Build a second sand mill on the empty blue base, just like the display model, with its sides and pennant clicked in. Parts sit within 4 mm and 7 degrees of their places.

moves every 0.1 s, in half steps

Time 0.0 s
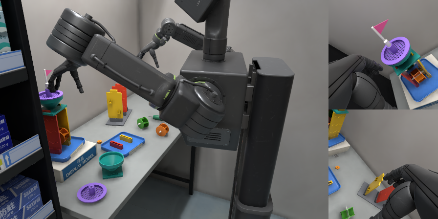C523 R485581562500600500402500520080t513490603i518589604m503590605r489590602l476588586e575570562 L421581472500600500598500480081t513510603i518411604m503410605r489410602l476412586e459524393

R501498497 L501498497m500501500r500501500
L504484494500502500500t500494501i500506501m500506500r500506500l500504502
L507462491498504501500t500489501i500511501m500512500r500512500l500509504
L515440476499512503500t500488501i500513501m500512500r500512500
R503498497 L527426456495518504500t500488500i500511500m500512500r500512500l500505503e529456451
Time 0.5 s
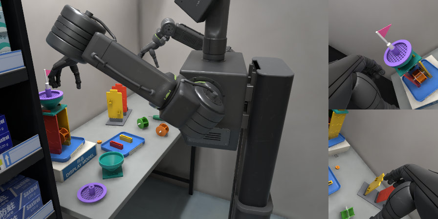C523 R485581562500600500402500520080t513490603i518589604m503590605r489590602l476588586e575570562 L422575470500600499597500476063t513499605i518424606m503423605r490423602l476420590e460522391

L536434436495524504500t500488500i500511500m500512500r500512500l501507502e537450431
L541450426493526505500t500488500i500510500m500512500r500512500l501512502e535458421
L541472430494524502500t500488500i500511500m500512500r500512500l500515501e526478425
L532486442494518502500t500500499i500501500m500501500r500505500l500509500
L522496460496512501500t500491498i500505499m500502499r500505500l500507500
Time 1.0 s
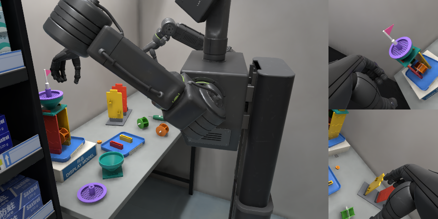C523 R485581562500600500402500520080t513490603i518589604m503590605r489590602l476588586e575570562 L429567457496600496592502462037t513486604i518436606m503436605r490438602l477436592e466515376

Lt500499500i500504500m500503500l500502500
Lt500497501i500505500m500505500l500502500
Lt500499500i500501500m500500501l500501500
L502498495t501484496i500508498m500503499
Lt500498500i500501500m500502500
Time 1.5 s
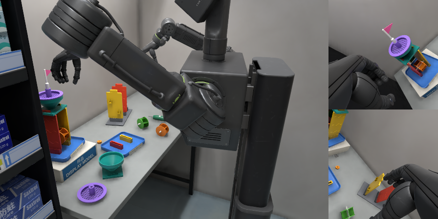C523 R485581562500600500402500520080t513490603i518589604m503590605r489590602l476588586e575570562 L430567456496600495592502460020t513475603i518444605m503441605r490441602l477439592e467515373

Lt500495499i500504499m500503499 B500499499
Lt499506502i500497501m500500501 B500494492
Lt500504501 B500485480
Lm500499500 B499474466
L506498511 B498464454
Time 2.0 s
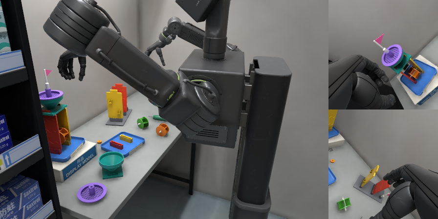C523 R495580572501600501404500527080t513490603i518589604m503590605r489590602l476588586e583570566 L432567470496600496589502454025t513479604i518442605m503441605r490441602l477439592e465515383

B497456443
B497449434
B496444428
B496441424
B495441423
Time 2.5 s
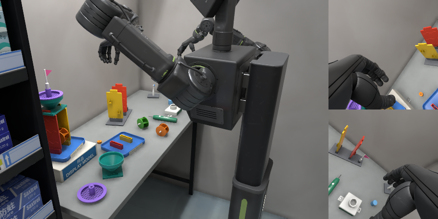C523 R541581610500600500413500550080t513490603i518589604m503590605r489590602l476588586e622570580 L455567527495600496574501433026t513479604i518442605m503441605r490441602l477439592e464515431

B496442424
B496445429
B497450435
B497457444
B498466455
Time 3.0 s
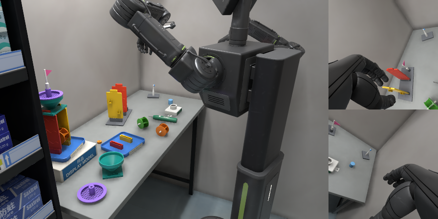C523 R591581633500600500428500569080t513490603i518589604m503590605r489590602l476588586e664570585 L488567572494600497556501417026t513479604i518442605m503441605r490441602l477439592e475515479

B499475467
B499485480
hold
hold
hold
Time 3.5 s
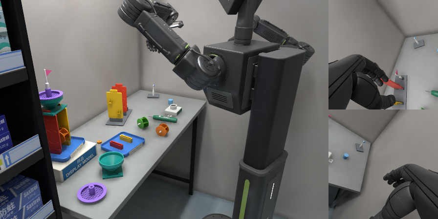C523 R601581635500600500431500572080t513490603i518589604m503590605r489590602l476588586e675570584 L495567579494600498552502415026t513479604i518442605m503441605r490441602l477439592e479515490

hold
hold
hold
hold
hold
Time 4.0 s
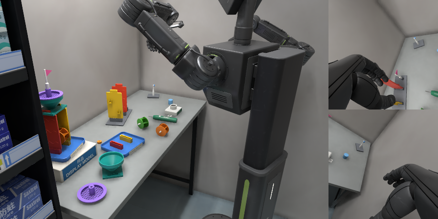C523 R602581636500600500431500572080t513490603i518589604m503590605r489590602l476588586e675570584 L496567580494600498552502415026t513479604i518442605m503441605r490441602l477439592e480515491

hold
hold
hold
hold
L483498470499508503500
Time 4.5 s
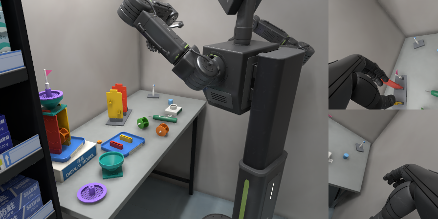C523 R602581636500600500431500572080t513490603i518589604m503590605r489590602l476588586e675570584 L496567580494600498552502415026t513479604i518442605m503441605r490441602l477439592e479515491

L461498446499518504500
L424498438499528509500
L395500451499536509500e453544421
L373500478498538511500
L365502504500540511500
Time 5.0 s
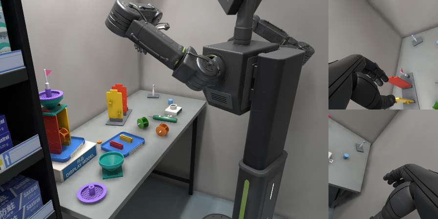C523 R601581635500600500431500572080t513490603i518589604m503590605r489590602l476588586e675570584 L478567572488599499533503406026t513479604i518442605m503441605r490441602l477439592e471521478

L365510521500540513500
L368522529500540513500
L377546530503538514500e471560515
L387568528503538514500e473564520
L408594522505540513500e473570520
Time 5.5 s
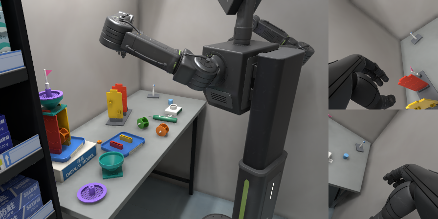C523 R602581636500600500431500572080t513490603i518589604m503590605r489590602l476588586e675570584 L452574578481598504505505400026t513479604i518442605m503441605r490441602l477439592e465533478

L430614517505540513500e474578516
L453630511505540513500e476582511
L472638506507540512500e479584507
L485636501506536511500e483582506
L491628499505532509500e488578507
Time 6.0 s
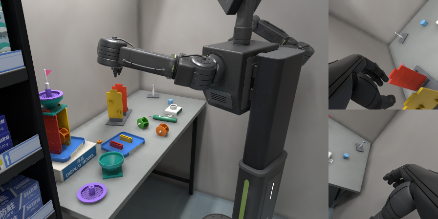C523 R602581636500600500431500572080t513490603i518589604m503590605r489590602l476588586e675570584 L444600581475596513477508403026t513479604i518442605m503441605r490441602l477439592e460549480

L495606498505524507500e492564507
L497582499503516503500
L499548498
hold
L501506497
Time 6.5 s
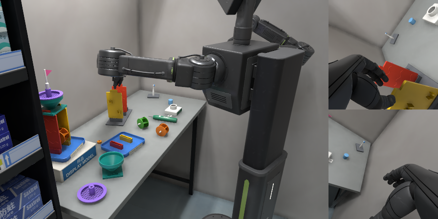C523 R601581636500600500431500572080t513490603i518589604m503590605r489590602l476588586e675570584 L443614581475595517469509405026t513479604i518442605m503441605r490441602l477439592e459559481

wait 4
L501498496
hold
hold
hold
L496506501
L493516505
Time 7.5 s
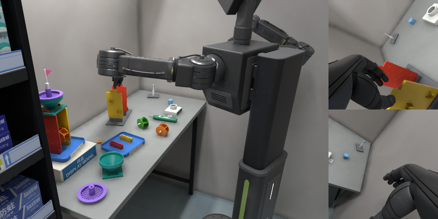C523 R602581636500600500431500572080t513490603i518589604m503590605r489590602l476588586e675570584 L443614581475595517469509405026t513479604i518442605m503441605r490441602l477439592e459559481

L490520508497500499500
L489522506
L489528506
L489538506
L487548505
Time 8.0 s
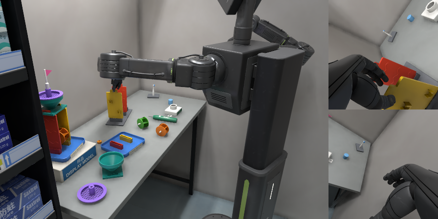C523 R602581636500600500431500572080t513490603i518589604m503590605r489590602l476588586e675570584 L441619583475596516469508405026t513479604i518442605m503441605r490441602l477439592e460563484

L487552505
L487550505
L491544505
L492528503
hold
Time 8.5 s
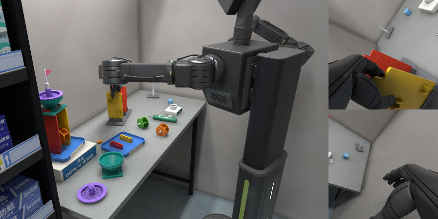C523 R601581636500600500431500572080t513490603i518589604m503590605r489590602l476588586e675570584 L438629585476596516469508405026t513479604i518442605m503441605r490441602l477439592e460569487

hold
Lt500497500i500503500m500502500r500503500l500503500
Lt500495500i500506500m500504500r500505500l500505500
Lm500504500r500505500l500505500
Lt500496500i500506500m500505500r500505500l500505500
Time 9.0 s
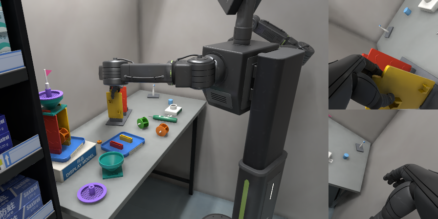C523 R602581636500600500431500572080t513490603i518589604m503590605r489590602l476588586e675570584 L438629585475596516469508405018t513476604i518447606m503444605r490445602l477443592e461570488

Lt500497500i500506500m500504500r500505500l500505500
Lt500496500i500506500m500505500r500505500l500505500
Lt500496500i500506499m500505500r500505500l500505500
Lt500496500i500506499m500505500r500506500l500505500
Lt500499500i500503500m500505500r500506500l500505500
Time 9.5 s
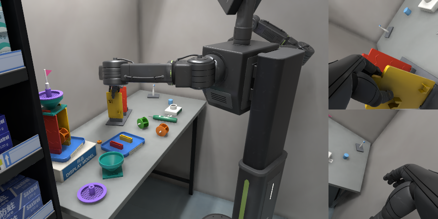C523 R602581636500600500431500572080t513490603i518589604m503590605r489590602l476588586e675570584 L438629585475596516469508405006t513471605i518454606m503452605r490453602l477451592e461570488

Lt500501500i500501500m500505500r500505500l500505500
Lm500505500
Lt500491497i500505498m500501499r500504500l500505500
Lt502478492i499511496m500502498
Lt504469485i498517492m500505496
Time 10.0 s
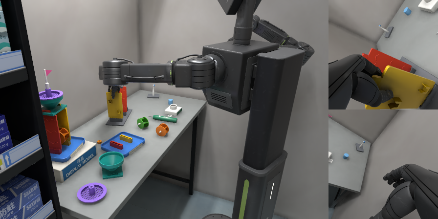C523 R602581636500600500431500572080t513490603i518589604m503590605r489590602l476588586e675570584 L438629585475596516469508405002t513470604i518455606m503456605r489459603l476458592e461570488

L501496497t504469483i498520490m501507495r501506497
L501484497t503470484i498521490m501508496r502508496
L501470496e499482496
L501458496r502506497e498476494
L502454493e497472497
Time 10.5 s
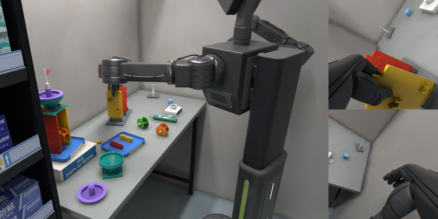C523 R601581636500600500431500572080t513490603i518589604m503590605r489590602l476588586e675570584 L438626585475596516469508405000t514468604i517455606m504457604r490460603l476459592e460567487

L502454495
L502458495
L501470496i499522489r500503498
hold
hold
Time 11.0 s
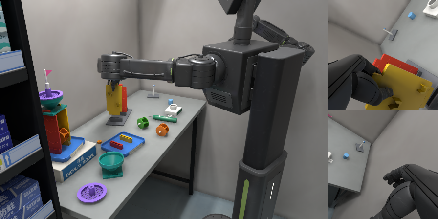C523 R602581636500600500431500572080t513490603i518589604m503590605r489590602l476588586e675570584 L438619584475596516469508405000t514468604i517455606m504457604r490461602l476459592e460563486

hold
hold
L507474483500506500500
L512452464499512498500
L525444434497520499500
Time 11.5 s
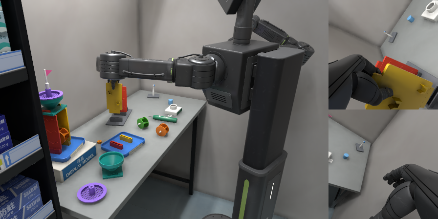C523 R601581636500600500431500572080t513490603i518589604m503590605r489590602l476588586e675570584 L439615581476596517465508407000t514468604i518455606m504457604r490461602l476459592e459562483

L537454404497526497500
L547472383497532497500t501470484m500506497e495492391
L550486374497534497500e500500387
L553496370495534498500e507502389
L553498370494534496500e513506393
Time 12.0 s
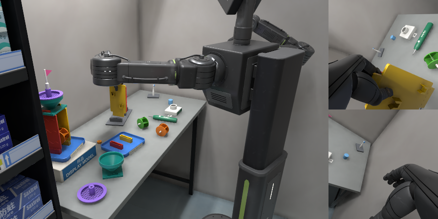C523 R601581636500600500431500572080t513490603i518589604m503590605r489590602l476588586e675570584 L449610559481596519446506416000t514468604i518455606m504457604r490461602l476459592e458561462

L554502372494536496500e518508398
L554508374495536498500
L550526384495534498500
L543546402495530498500
L529556432497524497500
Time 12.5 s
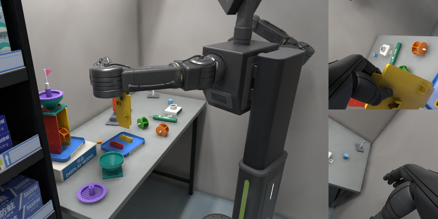C523 R602581635500600500431500572080t513490603i518589604m503590605r489590602l476588586e675570584 L458615536486597520429504430000t514468604i518455606m504457604r490461602l476459592e463563443

L517556460497518497500t500470484
L508538480
hold
hold
L501500497
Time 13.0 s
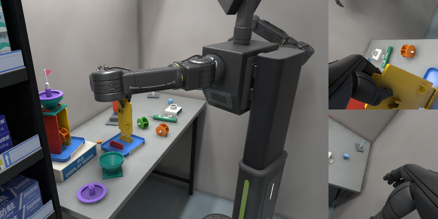C523 R601581636500600500431500572080t513490603i518589604m503590605r489590602l476588586e675570584 L460621532489597520425505434000t514468604i518455606m504457604r490460602l476459592e464565440

hold
hold
hold
L502502499501496502500
L503504501503494501500
L503512501
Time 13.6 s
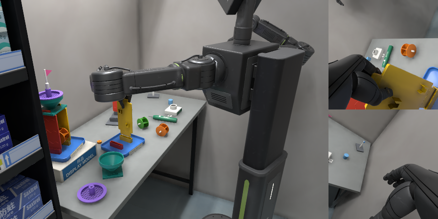C523 R601581636500600500431500572080t513490603i518589604m503590605r489590602l476588586e675570584 L460621533488597520426505433000t514468604i518455606m504457604r490460602l476459592e464565440

L502518499
L502526499
L502528499
L501528497t499471484i498523488m500505497r500503498
L501526497
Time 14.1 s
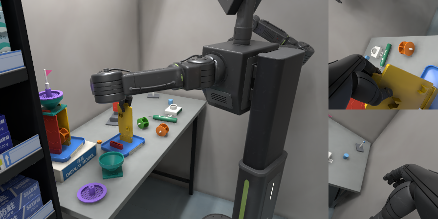C523 R601581636500600500431500572080t513490603i518589604m503590605r489590602l476588586e675570584 L460627533488597520426505433000t513468604i518455606m503457604r489460602l476459592e464567441

hold
L501508497
hold
hold
hold
L500504500
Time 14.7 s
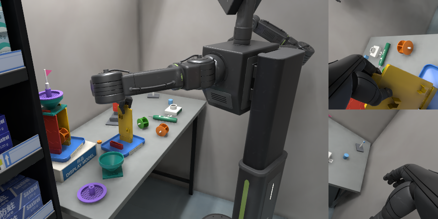C523 R601581636500600500431500572080t513490603i518589604m503590605r489590602l476588586e675570584 L460629533488597520426505432000t513468604i518455606m503457604r489460602l476459592e464568441

L500510500
L499514498
L501516497
L501520497
L499522498
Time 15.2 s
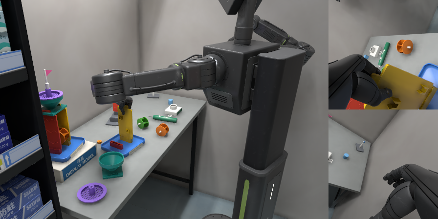C523 R602581635500600500431500572080t513490603i518589604m503590605r489590602l476588586e675570584 L460630533487597521427505432000t513468604i517455606m503457604r489460602l476459592e463568441

L499522498
L499522498t505469483i498520490m501506497
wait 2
L499522498497500499500
L501516497
L501508497500500500500
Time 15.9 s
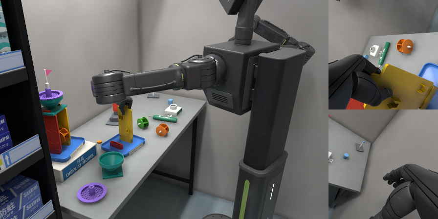C523 R602581635500600500431500572080t513490603i518589604m503590605r489590602l476588586e675570584 L460630533487597521427505432000t514468604i518455606m503457604r489460601l476459592e463568442

L501504497t501483494i499510496m500503499r501502499
L501504497t499500500i500501500m500501500r500501500
Lt500501500i500499500m500499500r500499500l500499500
Lt500501500i500499500m500498500r500498500l500498500
Lt500501500i500498500m500497500r500497500l500497500
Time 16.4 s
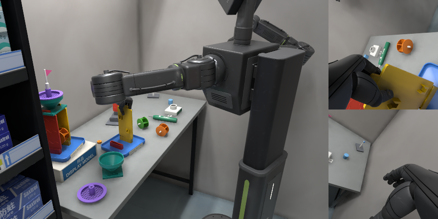C523 R601581636500600500431500572080t513490603i518589604m503590605r489590602l476588586e675570584 L460630533487597521427505432004t514471604i519453606m503456604r489459602l476458592e464568441

L501500497t500502500i500497500m500497500r500497500l500496500
Lt500508500i500490499m500491501r500491500l500489500
Lt499507500i499491499m500491501r500487501l500486500
Lt499504500i499495499r500489500l500490500
Ll501494500
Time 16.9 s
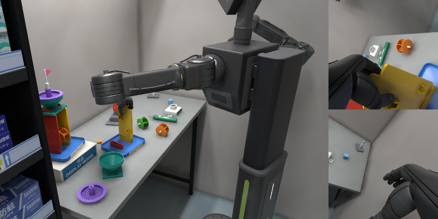C523 R601581636500600500431500572080t513490603i518589604m503590605r489590602l476588586e675570584 L460630533487597521427505432021t513478604i518444605m503446605r489446602l476444592e464568441

Lt500499500
Lm500499500l500499500
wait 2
L504482494e501488496
L505466492
L509450488
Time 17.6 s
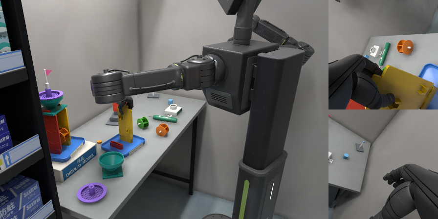C523 R601581636500600500431500572080t513490603i518589604m503590605r489590602l476588586e675570584 L460628533487597521427505432020t513477604i518444605m503444605r489444602l477442592e464567440

L508442487t500503500i500497500m500497500r501497501l500497500
L510424486
L511410494501496502500
L508412529504490505500r500499500
L504426569505484509500
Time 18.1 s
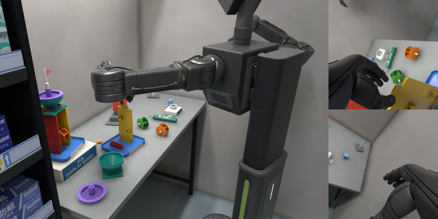C523 R601581635500600500431500572080t513490603i518589604m503590605r489590602l476588586e675570584 L462613532485597522428504431026t513480604i518441605m503441605r490441603l477440592e465564437

L496452608506480511500
L493472628505476513500e466474606
L490488638505474513500
L490496638507474514500
L490498638508474516500
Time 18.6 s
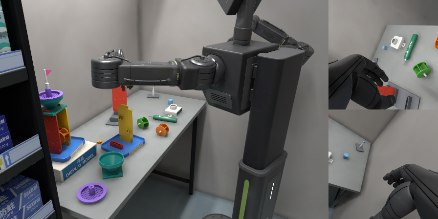C523 R601581636500600500431500572080t513490603i518589604m503590605r489590602l476588586e675570584 L460607556474594521440501420026t513480604i518441605m503441605r490441602l477440592e459559456

L490500638508474516500
L488500638506474517500e501480633
L488502638504474518500e512482638
L486504639504474518500e522488643
L486508637504474518500e533496643
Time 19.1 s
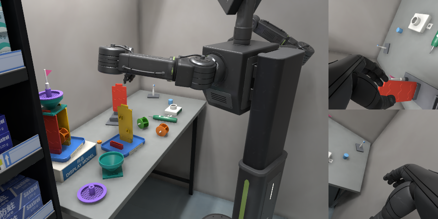C523 R601581636500600500431500572080t513490603i518589604m503590605r489590602l476588586e675570584 L457607584461590517455497411026t513480604i518441605m503441605r490441602l477440592e460556483

L478518629504476516500e541508636
L473530614503478514500e546518622
L471538585502484512500
L473540554503488509500
L482528526502494506500
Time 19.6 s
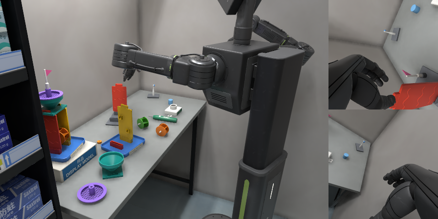C523 R602581636500600500431500572080t513490603i518589604m503590605r489590602l476588586e675570584 L452613606451587512468495405026t513480604i518441605m503441605r490441602l477440592e468559506

L490518508
hold
L499502496
hold
hold
hold
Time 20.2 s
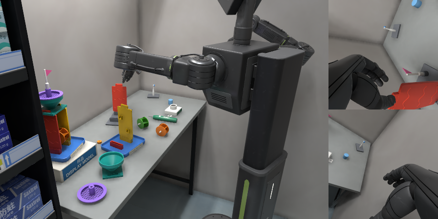C523 R602581636500600500431500572080t513490603i518589604m503590605r489590602l476588586e675570584 L450615607450586512469495405026t513480604i518441605m503441605r490441602l477440592e468560508

hold
hold
L499500496
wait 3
L487518498
L475538501
L463556505498498501500
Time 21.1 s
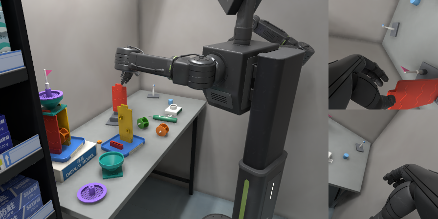C523 R602581636500600500431500572080t513490603i518589604m503590605r489590602l476588586e675570584 L448619608450586512469495405026t513480604i518441605m503441605r490441602l477440592e469562508

L460562506
L463560505
L469554503
L479536501
hold
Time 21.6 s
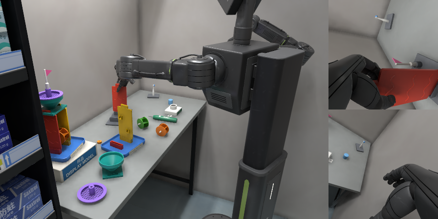C523 R602581636500600500431500572080t513490603i518589604m503590605r489590602l476588586e675570584 L441629609450586510470494405026t513480604i518441605m503441605r490441602l477440592e472571513

hold
Lt500497500i500503500m500503500r500503500l500503500
Lt500495500i500505500m500505500r500506500l500505500
Lm500505500l500505500
Lt500496500i500505500m500505500r500506500l500506500
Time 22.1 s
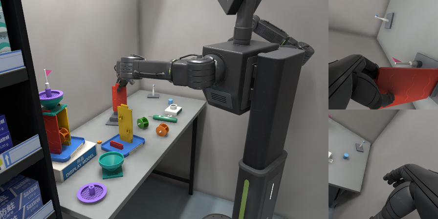C523 R602581636500600500431500572080t513490603i518589604m503590605r489590602l476588586e675570584 L441630609450586511470494405017t513475604i518446605m503446605r490446602l476444592e472572513

L501498496t500496500i500505500m500505500r500506500l500506500
Lt500496500i500505500m500505500r500506500l500506500
Lt500496500i500505500m500505500r500506500l501506500
Lt500496500i500505500m500505500r500506500l501506500
Lt500496500i500505500m500505500r500505499l500505500
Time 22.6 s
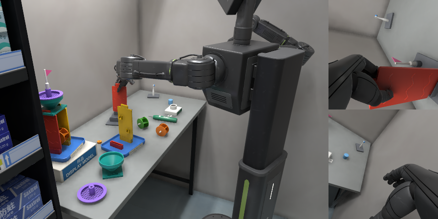C523 R602581636500600500431500572080t513490603i518589604m503590605r489590602l476588586e675570584 L441630609450586511470494405005t513470605i518453606m503454605r490456603l477454592e472572513

Lt500498500l500504500
Lt501488495i499507497m500502498r500503500
Lt503475489i499512494m501504497r500502500
L501496497t504468482i499516491m501507495r501505498
L501484497t503470483i499517491r501506497
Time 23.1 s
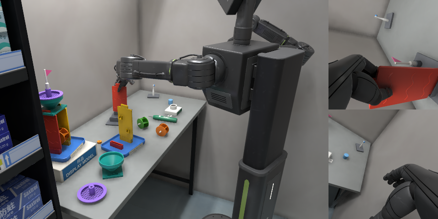C523 R602581636500600500431500572080t513490603i518589604m503590605r489590602l476588586e675570584 L441630609450586510470494405000t514467604i516454605m504455605r489457603l477457592e472572513

L501470497i499519491m500509496l500501500
L501458497t503471484
L501452497r501507497
L501452497e497474499
L501458497e499472498
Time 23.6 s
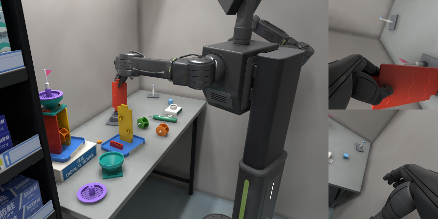C523 R602581636500600500431500572080t513490603i518589604m503590605r489590602l476588586e675570584 L441622610450586511470494405000t516466603i517453606m502457605r489461602l477458592e471568512

L501470497e501480502
Lt498472484i499521489m501506496r501503499
hold
hold
Lt496473485i499522489r501501499
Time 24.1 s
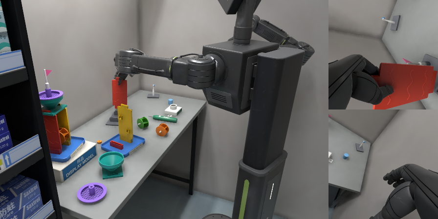C523 R602581636500600500431500572080t513490603i518589604m503590605r489590602l476588586e675570584 L441619610450586511470494405000t517465603i517452606m502457604r490462601l477458592e471565512

hold
R501492496503498503500 L501490496502502499500
R500482494510492511500e502520493 L502478495502504499500t495474485r501503498
R498474488519488519500 L502462495502510499500
R495474481524482525500 L504450494500516500500
